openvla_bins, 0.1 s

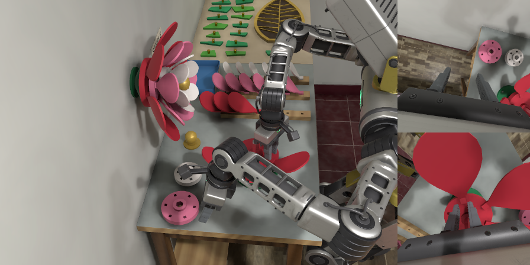R 218 61 1296, 9 72 69, -64 57 -51, 20. L 17 185 1073, -24 66 71, 16 -69 70, 60. Base. Camera 1086, -10 -72 -69

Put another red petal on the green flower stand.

127 116 122 130 141 141 45 128 128 128 128 128 128 139 128 128 128
